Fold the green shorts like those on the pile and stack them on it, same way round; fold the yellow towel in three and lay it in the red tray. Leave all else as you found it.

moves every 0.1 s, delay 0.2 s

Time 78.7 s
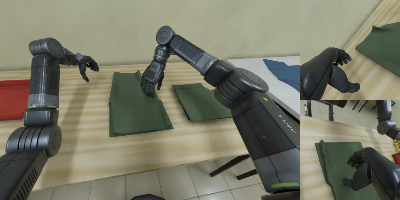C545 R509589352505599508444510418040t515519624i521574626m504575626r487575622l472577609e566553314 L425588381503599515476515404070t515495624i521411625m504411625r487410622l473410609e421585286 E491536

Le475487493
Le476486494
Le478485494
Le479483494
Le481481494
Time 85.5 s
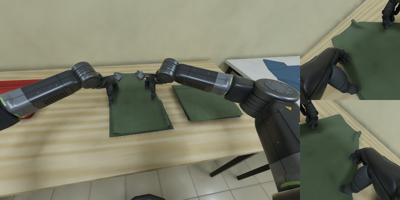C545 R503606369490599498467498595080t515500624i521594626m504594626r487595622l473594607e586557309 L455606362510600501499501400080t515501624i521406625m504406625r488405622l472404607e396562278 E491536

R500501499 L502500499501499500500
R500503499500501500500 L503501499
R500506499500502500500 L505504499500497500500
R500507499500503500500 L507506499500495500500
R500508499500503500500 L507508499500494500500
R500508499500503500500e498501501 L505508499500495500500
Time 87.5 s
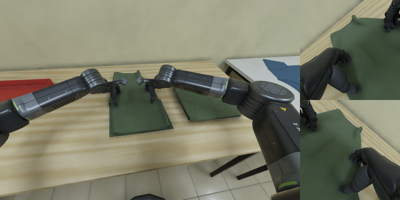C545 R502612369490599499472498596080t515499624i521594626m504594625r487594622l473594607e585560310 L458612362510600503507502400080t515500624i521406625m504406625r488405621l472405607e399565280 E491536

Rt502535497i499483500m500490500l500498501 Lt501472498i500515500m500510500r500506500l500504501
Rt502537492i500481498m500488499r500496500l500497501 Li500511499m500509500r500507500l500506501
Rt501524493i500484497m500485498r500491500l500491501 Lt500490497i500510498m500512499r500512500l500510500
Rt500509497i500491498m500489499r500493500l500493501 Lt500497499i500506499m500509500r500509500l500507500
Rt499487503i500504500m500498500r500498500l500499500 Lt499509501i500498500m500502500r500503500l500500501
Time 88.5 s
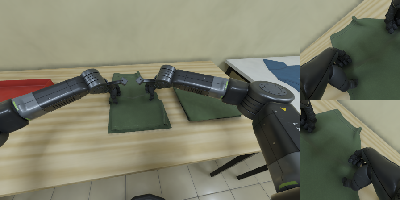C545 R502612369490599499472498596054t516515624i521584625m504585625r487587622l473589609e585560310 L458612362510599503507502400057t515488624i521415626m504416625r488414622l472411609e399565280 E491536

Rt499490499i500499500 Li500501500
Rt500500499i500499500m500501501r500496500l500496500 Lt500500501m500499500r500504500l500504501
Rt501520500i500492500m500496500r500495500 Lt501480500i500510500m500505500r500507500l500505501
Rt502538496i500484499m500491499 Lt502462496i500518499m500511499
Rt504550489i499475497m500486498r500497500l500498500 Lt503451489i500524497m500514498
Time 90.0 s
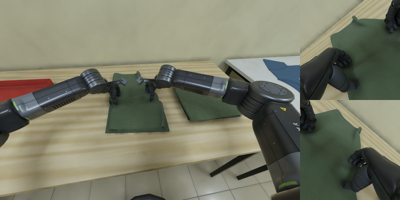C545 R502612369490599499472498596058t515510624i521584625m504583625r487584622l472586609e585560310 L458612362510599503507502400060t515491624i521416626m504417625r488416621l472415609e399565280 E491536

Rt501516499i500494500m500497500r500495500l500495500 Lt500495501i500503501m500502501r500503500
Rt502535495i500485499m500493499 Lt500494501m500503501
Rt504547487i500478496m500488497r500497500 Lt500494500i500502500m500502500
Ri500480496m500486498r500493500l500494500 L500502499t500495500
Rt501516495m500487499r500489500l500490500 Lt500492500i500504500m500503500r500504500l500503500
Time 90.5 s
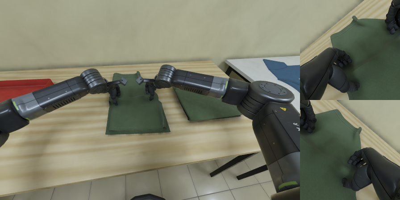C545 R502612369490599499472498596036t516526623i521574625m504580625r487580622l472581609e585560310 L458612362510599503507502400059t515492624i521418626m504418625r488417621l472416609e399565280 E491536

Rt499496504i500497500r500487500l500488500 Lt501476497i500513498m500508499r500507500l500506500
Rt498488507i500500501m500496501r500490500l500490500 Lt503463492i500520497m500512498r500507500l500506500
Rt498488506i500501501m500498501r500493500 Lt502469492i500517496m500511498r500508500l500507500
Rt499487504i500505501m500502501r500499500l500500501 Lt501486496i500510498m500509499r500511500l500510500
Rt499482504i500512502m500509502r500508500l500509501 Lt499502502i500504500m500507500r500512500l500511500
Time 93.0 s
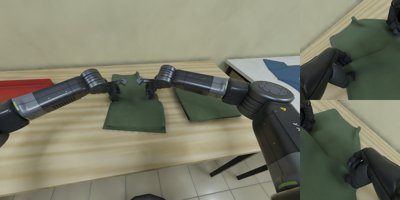C545 R502612369490599499472498596028t515527623i521570625m504570624r487572622l472574609e585560310 L458612362510599503507502400011t517458619i521435623m504428624r487425621l473425609e399565280 E491536

Rt499490500m500505501r500501500 Lt499505504i500504500m500504501r500508500l500507500
Rt499494500i501500500m500502501r500497500l500498500 Lt498506504i500503500m500503501
Rt500506499i500496499m500500501r500495500l500495500 Lt498509504i500501500m500501501r500502500l500500501
Rt501521496i500489498m500496499r500493500 Lt498514503i500496500m500497500r500497500l500495500
Rt503535490i499482496m500492498 Lt498517503i500493501m500496501r500494500l500493500
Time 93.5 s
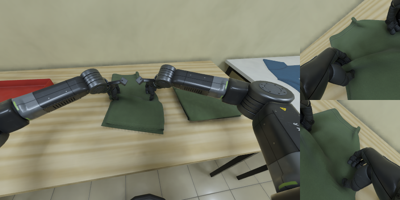C545 R502612369490599499472498596042t515518624i521576626m504574625r488575622l472576609e585560310 L458612362510599503507502400011t517460621i521435624m504433625r487433622l473433609e399565280 E491536

Rt504538485i499481495m500490497 Lt499516502m500495501
Rt502521492i500488497r500497500l500497500 Lt499513501m500495501r500495500
Rt500503500i500495499m500495500r500495500l500494500 Lt500510501r500496500
Rt499495503i500498500m500499501r500494500 Lt500508501m500496501
Rt499493504i500499500l500496500 Lt500501501i500501500m500500501r500501500l500502500
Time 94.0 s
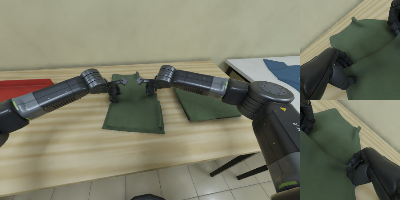C545 R502612369490599499472498596000t517548617i521562623m504565623r488568622l472569609e585560310 L458612362510599503507502400035t515479624i521429625m504428625r488427622l473426609e399565280 E491536

Rt499490504i500501500m500502501r500498500l500499500 Lt501489498i500505499m500502500r500507500l500506500
Rt499485505i500505502m500504502r500503500l500504500 Lt502475494i500512498m500506499
Rt499482504i500508502m500506502r500505500l500507500 Lt503466488i500516495m500508497r500506500
Rt499484503r500506500 Lt502478493i500511497m500507498r500504500l500503500
Rt499487502i501505501m500506502 Lt500494499i500505499m500504500r500505500l500504500
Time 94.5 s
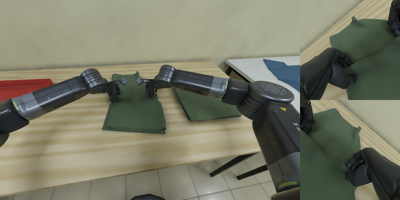C545 R502612369490599499472498596014t516536622i521564624m504565624r488566622l472568609e585560310 L458612362510599503507502400017t516466622i521436624m504431624r488432622l472431609e399565280 E491536

Rt499489501i501504500r500503499 Lt499502502i500503500m500501501
Rm500505501r500502499 Lt499504502i500502500r500505500l500504500
Rt499498500i500501500m500503501r500498500l500497500 Lm500501500r500505499
Rt500510498i499495499m500499500r500493500l500494500 Lt499504501i500500501m500500501r500502499l500501500
Rt502523494i499487497m500495499 Lt499507502i500497501m500498501r500498499l500496500
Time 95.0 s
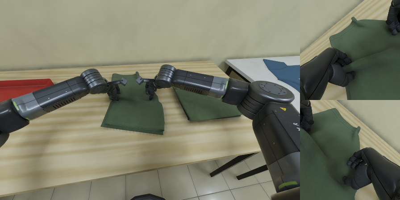C545 R502612369490599499472498596032t515523624i521571625m504569625r488571621l472572609e585560310 L458612362510599503507502400011t516463622i521438624m504435624r488436622l472436609e399565280 E491536

Rt504536486i499480494m500491497r500495500 Lt499510502i500495501m500497501r500495500l500493500
Rt504533485i500483494m500491497 Lt499509502i500494501m500496501
Rt501515494i500491498m500494499r500498500l500498500 Lt500508501r500496500
Rt500506498i500494499m500498500r500497500l500497500 Lt500505501i500499500m500499501r500499500l500501500
Rt500502500i499495499r500497500l500496500
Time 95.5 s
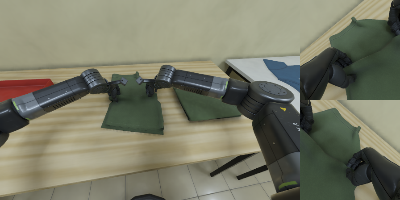C545 R502612369490599499472498596000t517546618i521560623m504562623r488564621l472566609e585560310 L458612362510599503507502400022t515471624i521433625m504434625r488433621l472430609e399565280 E491536

Rt499499501i500496499m500498500r500496500l501496500 Lt500495499i500503499r500505500l500505500
Rt499496502i500498500m500499501 Lt501485496i500508498m500502499r500506500l500505500
Rt499494503i500500501m500500502 Lt502477493i499512497m500504499
Rt499494503r500498500l500499500 Lt502479493i499511497m500504498
Rt499495502i500501501m500501501 Lt502482493i499510497m500505499r500503500l500501500
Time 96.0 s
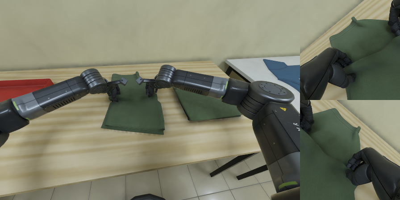C545 R502612369490599499472498596004t516542621i521560624m504562624r488560621l473561609e585560310 L458612362510599503507502400010t516463622i521439624m504436624r488436622l472436609e399565280 E491536

Rt499495501i500501500r500501500l500501500 Lt503478490i500513495m500506498r500503500l500502500
Rt499494502i500501501m500499501r500503500l500503500 Lt503475487i500516494m501507498
Rt499494502 Lt504471484i499519493m501509497r500504500l500502500
Rt499498502i500500501r500499500l500499500 Lt504471483i499520492m501510497l500502500
Rt500505499i500497499m500499500r500495500l500495500 Lt504470483i499521492r500505499
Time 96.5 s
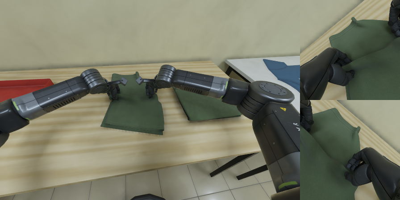C545 R502612369490599499472498596010t515536624i521561625m504561625r488561621l473563609e585560310 L458612362510599503507502400005t516458621i521439624m504437624r487437622l472438609e399565280 E491536

Rt502521492i500488496m500494498 Li500522491m500510496l500502500
Rt503531485i499483493m500491496r500495500l500496500 Lt504469482m500511496
Rt503528486i499485494 Li498523491r500505499l500502500
Rt505533480i499481491m500490495
Rt505533480i499480491m501490496r500499500l500499500 Lt504468481i499523490
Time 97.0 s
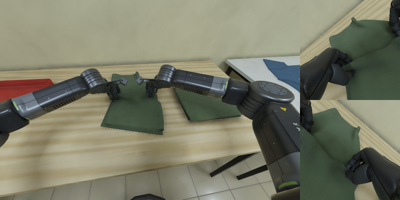C545 R502612369490599499472498596001t516542622i520558624m504559624r487556622l472558609e585560310 L458612362510599503507502400004t517458621i521439625m504439624r487440622l472441609e399565280 E491536

Rt505534479i498479490m501489496r500499500l500499500 Li504524490m501511496l500501500
Rt504529482i493481492r500499500 Lt505468481r501504499
Rt504527483m500489495r500499500l500499500 Ll500501500
R501502499i499479490m501488495r500499500l500499500 Lt503467481r501507497l500501500
Rt508527483i501478490m501487495r500498500l500498500 Li494523490m499512495
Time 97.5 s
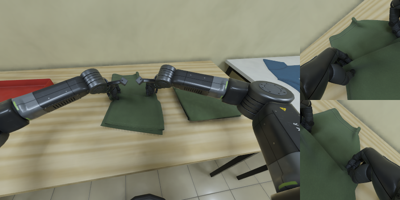C545 R502612369490599499472498596000t513550619i519557625m504559625r488554622l472556609e585560310 L458612362510599503507502400003t518457621i525440625m505439625r488441622l472442609e399565280 E491536

Ll500501500
Rm501487494 Lt503467480i495524489
Rm501486494 Li501526489l500501500
Rt507528482i498477489
Lm501512495
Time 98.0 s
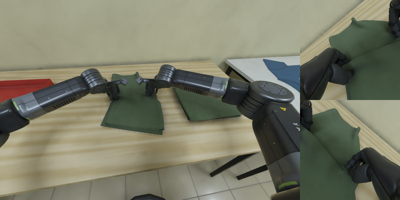C545 R502612369490599499472498596000t513550619i522557625m503559625r487553622l472554609e585560310 L459612362510599503507502400002t518457621i522439626m503440625r488444621l472443609e399565280 E491536

Rr500499500l500499500 Lt503467480
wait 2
Ll500501500
R501501498
R501499498t506519490i498482493m502489496r500501500l500501500
R501497498t503500500i499493498m502496498r500504500l500505500
R501496497t502486504i500502500m502501499r500508500l501507500
R500495497500501499500t503485505m501500500r500505500l500506500
R500495497501501499500t504480504i500506499m501504499r500507500l500507500
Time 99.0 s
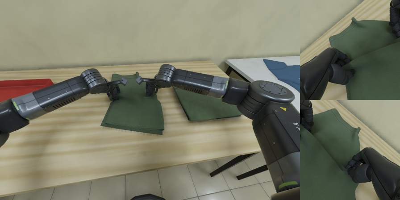C545 R502611369490599499472498596000t512549620i520557626m503559626r487553622l472555609e585559310 L459612362510599503507502400002t518457622i521439626m504440625r488445621l472445609e399565280 E491536

R499495497501501499500t502490502i500504500m500502500r500503500l500504500
R500496497501501499500t500492500i500506500m500506500r500506500l500507500
R499496497501501498500t499499500i500502501m500502501r500503500l500503500
R499497497t499496499i500506500m500506500r500506500l500506500
R499497497500501498500t500499500i500502500m500502500r500503500l500502500
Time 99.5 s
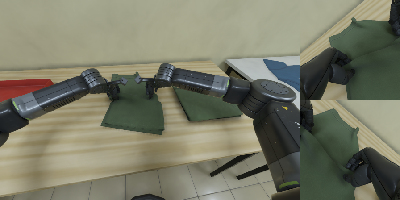C545 R502610368491600500474498596017t516530625i521562625m504562625r487562622l472564609e585558310 L458612362510599503507502400002t518457622i521439626m504440625r488445621l472445609e399565280 E491536

R500498496500501498500t500494500i500506500m500506500r500506500l500506500
R500497496501501498500t500498500i500502500m500502500r500502500l500502500
R500498496501501499500t500494500i500506500m500506500r500506500l500507500
R500498496500502499500t500498500i500502500m500502500r500502500l500502500
R500499496500502498500t500493500i500507500m500507500r500507500l500507500
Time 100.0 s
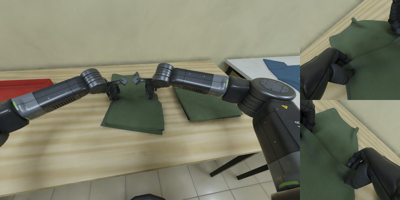C545 R502609366495600501475498597029t515525624i521569625m504569626r487569622l472571609e584557310 L458612362510599503507502400002t518457622i521439626m504440625r488445621l472445609e399565280 E491536

R500498497t500498500i500502500m500502500r500502500l500501500
R499499497501500499500t500493500i500507500m500507500r500507500l500507500
R499499496t500498500i500502500m500501500r500501500l500502500
R500499496t500493500i500507500m500507500r500507500l501506500
R500499496t500498500i500501500m500501500r500501500l501501500
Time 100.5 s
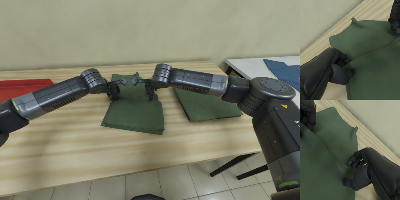C545 R502608365497600502477497597043t515518624i521576625m504576626r487577622l472578609e584557310 L458612362510599503507502400002t518457622i521439626m504440625r488445621l472445609e399565280 E491536

R500499496t500493500i500506500m500507500r500507500l501505500
R500500496t500498500i500501500m500501500r500501499l500502500
R500500496t500493500i500507500m500507500r500507499l500507500
R500500496t500498500i500502500m500501500r500501500l500502500
R500500496t500493500i500507500m500507500r500507500l500503500
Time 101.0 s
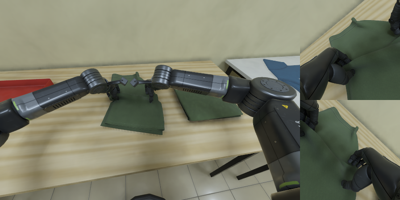C545 R502609363497600502477497597054t515512624i521581625m504582626r487582622l473584609e584557310 L458612362510599503507502400002t518457622i521439626m504440625r488445621l472445609e399565280 E491536

R500500497t500498500i500502500m500502500r500502500
R500499497t500495500i500505500m500505500r500505500l500505499
R500499498
hold
hold
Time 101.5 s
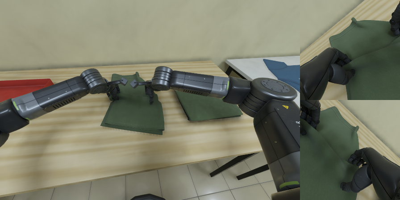C545 R502609362497600502477497597065t515507624i521587625m504587626r487587621l472589609e585557310 L458612362510599503507502400002t518457622i521439626m504440625r488445621l472445609e399565280 E491536

hold
R499500499
R499502499
R500504499
R500506499
R500507499
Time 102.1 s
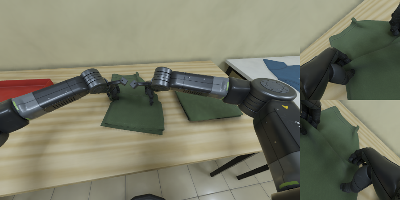C545 R502610362497600502477497597070t515504624i521589625m504589626r487590622l473591609e584557310 L458612362510599503507502400002t518457622i521439626m504440625r488445621l472445609e399565280 E491536

R500507499
R500505499
R500504499
Rt501500500
hold
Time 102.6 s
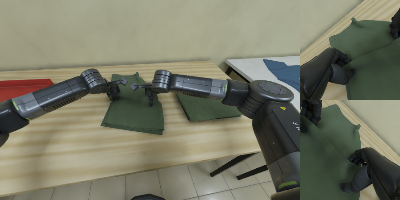C545 R502612362497600502477497597070t514504624i521589625m504589625r487590622l473591609e584559310 L458612362510599503507502400002t518457622i521439626m504440625r488445621l472445609e399565280 E491536

Rm500501500
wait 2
R500503500t501505500i500498500m500499500r500496500l500496501
R500503500501501500500t501518500i500492500m500495500r500494500l500495501
R500503501502501500500t502534496i499483499m500491499l500496500e499499500
R500504502t504548488i499475497m500486498r500496500l499499499
R500504503t504542487i499478496m500485497r500493500l499497498
Rt502524490i500484496m500487498r500491500l500491499
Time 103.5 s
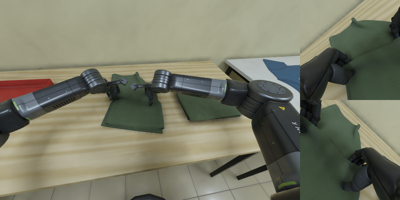C545 R502612363496600502478497597055t515514624i521582625m504585625r487585622l474583611e584559310 L458612362510599503507502400002t518457622i521439626m504440625r488445621l472445609e399565280 E491536

R500501501t500500501i500495499m500495500r500494500l499497499 Lm501512495
R500501501t498484506i500502501m500499501r500496500l499499499
R500501502500500500500t498470508i500511502m500506502r500502500l499505499
R500501502t498476506i501507502m500502502r500497500l500498499
R500501502t499476504i501510502m500505502r500501500l500501500
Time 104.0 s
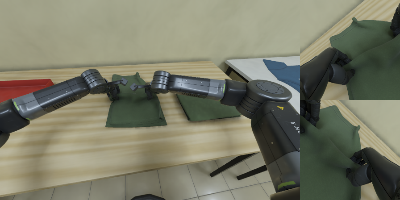C545 R502613364497600504478496597011t517543618i520566623m504571623r487576622l473578610e583559310 L458612362510599503507502400002t518457622i521439626m504440625r488445621l472445609e399565280 E491536

R500503500500500500500t499481502i501506501m500503501 Li498526489
R500503499t499482501m500504501
Rt499485501i500502500 Lt503466480
Ri500499499m500501500 Li498527488
Rt500496500m500499499r500498500l500499500
